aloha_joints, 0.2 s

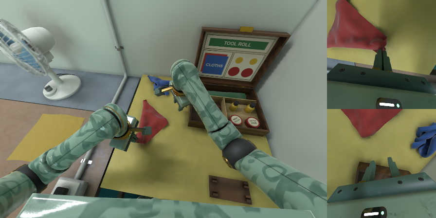R joints 45 -2 -36 90 74 -148 -17, 514 -46 862, 18 -1 -98, 88 45 15, 35. L joints 26 30 -44 133 86 -140 9, 351 135 835, 18 -9 -98, -95 26 -19, 2. Torso joints 304. Base. Head 3 54. Camera 152 4 1330, 58 3 -81, 5 -100 0
[0.455, 0.523, -0.774, 2.318, 1.500, -2.448, 0.150, 0.02, 0.779, -0.039, -0.625, 1.577, 1.294, -2.592, -0.301, 0.32, 0.304, 0.000, 0.000, 0.000, 0.051, 0.949]

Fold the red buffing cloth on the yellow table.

[0.457, 0.524, -0.774, 2.319, 1.504, -2.450, 0.154, 0.00, 0.793, -0.078, -0.666, 1.533, 1.386, -2.642, -0.319, 0.32, 0.304, 0.000, 0.000, 0.000, 0.053, 0.949]
